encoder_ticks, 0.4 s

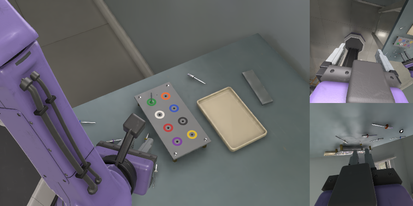R joints 145 40 -49 104 85 -77 47, 383 -492 896, 56 56 -61, -71 71 0, 22. L joints 140 -14 46 55 14 -105 79, 503 -80 1157, 0 0 -100, 0 -100 0, 94. Torso joints 742. Camera 247 -810 1499, 27 52 -81, 88 -47 0
3696,2507,1493,3231,3015,1167,2579,22,3643,1884,2572,2676,2207,852,2946,94,742

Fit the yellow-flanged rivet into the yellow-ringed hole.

3682,2512,1512,3230,3018,1183,2570,13,3642,1883,2572,2675,2207,851,2946,94,742
